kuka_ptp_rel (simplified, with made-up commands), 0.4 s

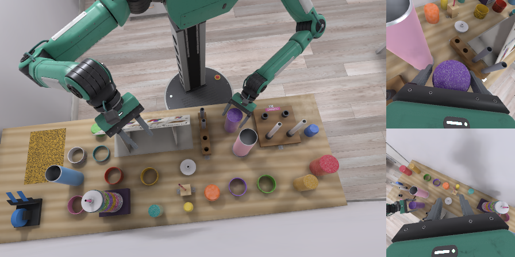R joints 66 72 -37 113 -95 87 16, 574 -404 1361, 54 20 -82, 34 -94 0, 43. L joints 38 32 -76 106 -141 46 10, 496 -25 919, 30 -60 -75, -89 -46 1, 90. Torso joints 820. Base. Camera 811 -320 1975, -31 9 -95, 40 92 -4

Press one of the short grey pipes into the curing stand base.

R: PTP_REL {A1 -0.01, A2 0.05, A3 0.03, A4 -0.09, A5 0.07, A6 -0.03, A7 -0.10}
R: GRIP(43.7)
L: PTP_REL {A1 3.82, A2 -1.91, A3 1.69, A4 8.26, A5 -0.63, A6 12.85, A7 7.86}
L: GRIP(54.9)
